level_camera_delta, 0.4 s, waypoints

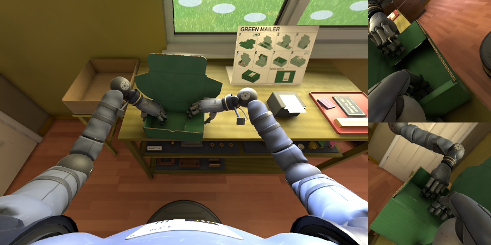R 65 533 401, -36 93 5, -92 -37 10, 66, tips 15 10 125, 20 89 126, 4 92 125, -13 88 121, -27 90 109. L -143 567 408, -4 100 1, -100 -4 9, 50, tips 15 -14 124, 21 -79 125, 4 -80 125, -12 -80 121, -27 -81 110. Base. Head 0 54. Camera 585, 0 81 58, 100 0 0

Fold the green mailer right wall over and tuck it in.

R500516502497500477492t500504500i501497500m500495500r500496500l500496500 L499516500500499504507t500500501i498488500m499500501r500500500l500500500 B500500500
